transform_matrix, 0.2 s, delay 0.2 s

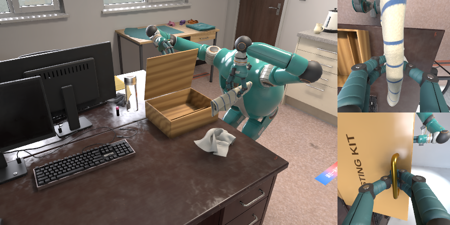R 503 -146 346, 0 90 -43, -1 43 90, 0, tips 0 -2 142, 12 0 144, -12 0 143. L 403 256 265, 1 -1 -100, 0 100 -1, 23, tips 0 22 145, 12 -19 147, -12 -16 147. Base. Camera 1295 1003 810, -48 -71 -51, -83 56 1
right matrix: -1.000 -0.005 -0.002 0.503 -0.004 0.430 0.903 -0.146 -0.004 0.903 -0.430 0.346; gripper: 0.000; thumb: 0.000 -0.002 0.142; index: 0.012 0.000 0.144; middle: -0.012 0.000 0.143
left matrix: -1.000 0.002 0.008 0.403 0.002 1.000 -0.006 0.256 -0.008 -0.006 -1.000 0.265; gripper: 0.023; thumb: 0.000 0.022 0.145; index: 0.012 -0.019 0.147; middle: -0.012 -0.016 0.147
base: 0.000 0.000 0.000

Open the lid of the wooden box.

right matrix: -1.000 0.000 0.000 0.503 -0.001 0.281 0.960 -0.189 0.000 0.960 -0.281 0.346; thumb: 0.000 0.018 0.128; index: 0.012 -0.016 0.134; middle: -0.012 -0.013 0.136
left matrix: -1.000 0.001 0.008 0.403 0.001 1.000 -0.005 0.256 -0.008 -0.005 -1.000 0.265; gripper: 0.008; thumb: 0.000 0.001 0.137; index: 0.012 -0.002 0.140; middle: -0.012 0.000 0.140
